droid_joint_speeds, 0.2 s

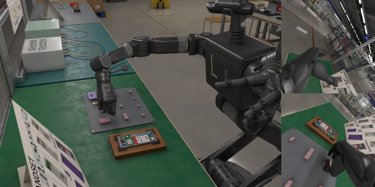R joints 96 24 -85 66 114 -68 -54, 591 -47 41, 1 0 -100, 0 100 0, 5, tips 17 31 105, 18 60 106, 6 43 73, -10 40 65, -21 39 58. L joints 17 76 46 133 41 -95 133, 417 495 380, 99 -6 -15, -4 -99 11, 96, tips 15 12 123, 21 -106 124, 4 -106 125, -13 -107 122, -28 -104 102. Torso joints 180. Base. Camera 752 903 665, -26 -84 -48, -96 30 0

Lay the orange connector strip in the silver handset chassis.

[-0.03, 0.39, 0.06, -0.03, 0.12, -0.22, -0.38, 0.92, 0.000, 0.000, 0.000, 0.000, 0.000, 0.000, 0.000, 0.000, 0.000, 0.000, 0.000, 0.000, 0.000, 0.005, 0.003, 0.01, 0.00, 0.01, -0.01, 0.01, 0.00, -0.01, 0.00, 0.000, 0.000, 0.000, 0.000, 0.000, 0.000, 0.000, 0.000, 0.000, 0.000, 0.000, 0.000, 0.000, 0.000, 0.000, -0.003, 0.000, 0.000, 0.00]
